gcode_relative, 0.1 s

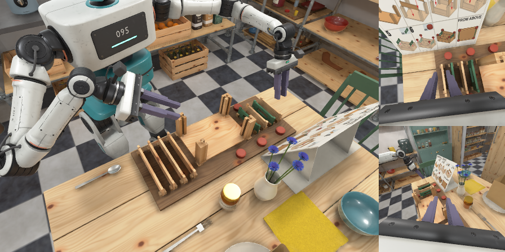R 433 -48 323, 53 68 -51, 66 -70 -25, 27. L 576 450 152, 33 -9 -94, -27 -96 -1, 27. Base. Camera 774 -357 801, -43 47 -77, 73 68 1

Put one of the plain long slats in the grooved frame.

T1 G91 G1 X1.2 Y1.3 Z-9.0 A-1.4 B1.4 C-3.6 S27.1
